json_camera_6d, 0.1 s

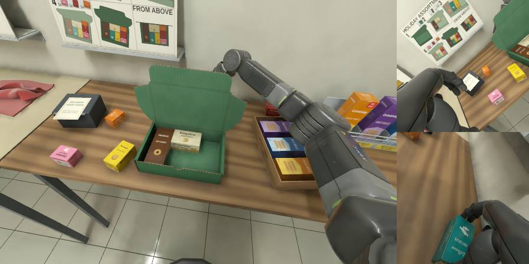R 8 -137 709, -10 66 75, -86 -43 26, 85, tips 15 -2 125, 24 96 125, 6 99 125, -10 40 66, -21 39 60. L -446 -6 163, 1 52 85, -32 81 -49, 64, tips 15 -7 124, 24 -87 126, 7 -87 126, -10 -40 66, -21 -39 60. Base. Head -22 39. Camera 466, 6 -68 -73
{"right": {"position": [0.008, -0.137, 0.709], "rotation": [-0.494, 0.619, -0.610, -0.863, -0.431, 0.262], "gripper": 0.085, "thumb": [0.015, -0.002, 0.125], "index": [0.024, 0.096, 0.125], "middle": [0.006, 0.099, 0.125], "ring": [-0.010, 0.040, 0.066], "little": [-0.021, 0.039, 0.060]}, "left": {"position": [-0.446, -0.006, 0.163], "rotation": [0.947, 0.270, -0.174, -0.321, 0.810, -0.491], "gripper": 0.064, "thumb": [0.015, -0.007, 0.124], "index": [0.024, -0.087, 0.126], "middle": [0.007, -0.087, 0.126], "ring": [-0.010, -0.040, 0.066], "little": [-0.021, -0.039, 0.060]}, "base": [0.000, 0.000, 0.000], "head": [-0.378, 0.675]}

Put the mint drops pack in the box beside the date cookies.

{"right": {"position": [0.009, -0.138, 0.709], "rotation": [-0.494, 0.619, -0.611, -0.863, -0.431, 0.262], "gripper": 0.080, "thumb": [0.015, -0.003, 0.125], "index": [0.024, 0.097, 0.125], "middle": [0.006, 0.091, 0.125], "ring": [-0.010, 0.040, 0.066], "little": [-0.021, 0.039, 0.060]}, "left": {"position": [-0.446, -0.006, 0.163], "rotation": [0.947, 0.270, -0.173, -0.321, 0.810, -0.491], "gripper": 0.065, "thumb": [0.015, -0.008, 0.124], "index": [0.024, -0.087, 0.126], "middle": [0.007, -0.087, 0.126], "ring": [-0.010, -0.040, 0.066], "little": [-0.021, -0.039, 0.060]}, "base": [0.000, 0.000, 0.000], "head": [-0.378, 0.675]}
